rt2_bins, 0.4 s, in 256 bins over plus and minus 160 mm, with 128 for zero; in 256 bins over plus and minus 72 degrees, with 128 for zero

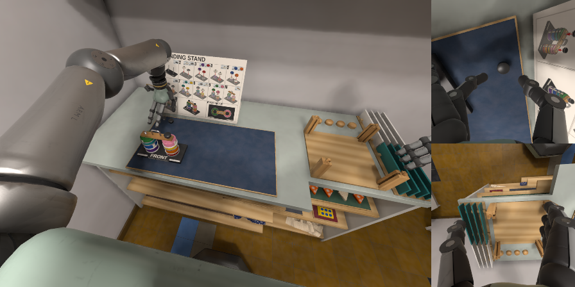R 473 -504 240, 0 0 -100, 0 100 0, 126, tips 0 -75 145, 23 74 147, 0 74 147, -23 74 147. L 703 368 72, 0 -1 -100, 95 -31 0, 51, tips 0 35 145, 23 -102 129, 0 -34 146, -23 -103 129. Base. Head 12 50. Camera 132 14 596, 63 13 -77, 20 -98 0

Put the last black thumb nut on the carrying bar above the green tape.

0 128 128 128 128 128 128 0 128 128 128 128 128 128 128 128 128 128 128 128 128 128 125 128 128 128 159 128 125 128 128 128 128 128 131 128 128 128 128 128 128 128 128 128
